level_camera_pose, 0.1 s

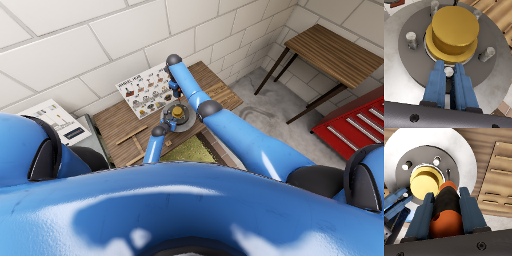R -85 658 528, 0 100 0, 58 0 82, 33. L -123 787 408, 24 67 70, 95 0 -32, 13. Base. Camera 917, 0 92 40, 100 0 0
R479664382500600500558500582033 L469697352524567570595500468013 B500500500

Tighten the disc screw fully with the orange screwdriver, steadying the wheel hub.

R479662382501600499556501583000 L469697352524567570595500468000
